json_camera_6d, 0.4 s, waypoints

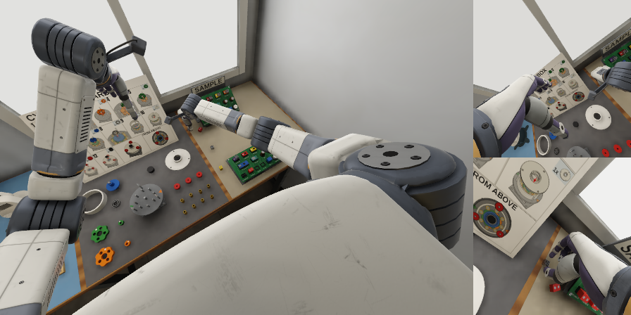R -235 -153 862, 1 51 86, -60 -69 41, 12, tips 15 28 124, 16 66 125, 6 43 74, -10 40 66, -21 39 60. L -312 -157 508, 0 52 86, 53 73 -44, 96, tips 15 12 123, 21 -106 124, 4 -106 125, -13 -107 122, -28 -104 102. Base. Camera 689, 0 -52 -86
{"right": {"position": [-0.235, -0.153, 0.862], "rotation": [-0.802, 0.515, -0.303, -0.598, -0.686, 0.415], "gripper": 0.012, "thumb": [0.015, 0.028, 0.124], "index": [0.016, 0.066, 0.125], "middle": [0.006, 0.043, 0.074], "ring": [-0.010, 0.040, 0.066], "little": [-0.021, 0.039, 0.060]}, "left": {"position": [-0.312, -0.157, 0.508], "rotation": [0.847, -0.456, 0.275, 0.532, 0.725, -0.437], "gripper": 0.096, "thumb": [0.015, 0.012, 0.123], "index": [0.021, -0.106, 0.124], "middle": [0.004, -0.106, 0.125], "ring": [-0.013, -0.107, 0.122], "little": [-0.028, -0.104, 0.102]}, "base": [0.000, 0.000, 0.000]}

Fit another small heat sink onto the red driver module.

{"right": {"position": [-0.235, -0.146, 0.873], "rotation": [-0.807, 0.507, -0.304, -0.591, -0.688, 0.421], "gripper": 0.006, "thumb": [0.015, 0.033, 0.124], "index": [0.015, 0.063, 0.125], "middle": [0.006, 0.043, 0.074], "ring": [-0.010, 0.040, 0.066], "little": [-0.021, 0.039, 0.060]}, "left": {"position": [-0.312, -0.158, 0.508], "rotation": [0.847, -0.456, 0.274, 0.532, 0.725, -0.437], "gripper": 0.096, "thumb": [0.015, 0.012, 0.123], "index": [0.021, -0.106, 0.124], "middle": [0.004, -0.106, 0.125], "ring": [-0.013, -0.107, 0.122], "little": [-0.028, -0.104, 0.102]}, "base": [0.000, 0.000, 0.000]}
